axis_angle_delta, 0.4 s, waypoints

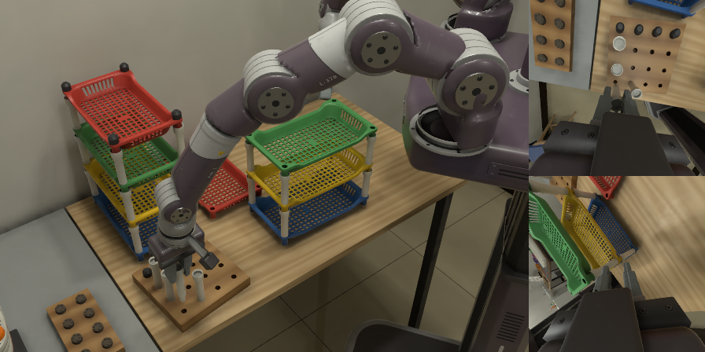R 387 -262 222, -11 60 -79, 29 -74 -60, 25. L 513 354 149, 16 -9 -98, -54 -84 -1, 22. Base. Camera 67 1008 1037, 28 -71 -64, -94 -35 -2

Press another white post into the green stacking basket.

right position: -2.5 -3.6 -3.3; rotation: -0.08 0.56 -0.82 8.3
left position: -1.5 -1.4 9.3; rotation: -0.01 0.02 -1.00 17.1; gripper: 0.0
base: 0.0 0.0 0.0
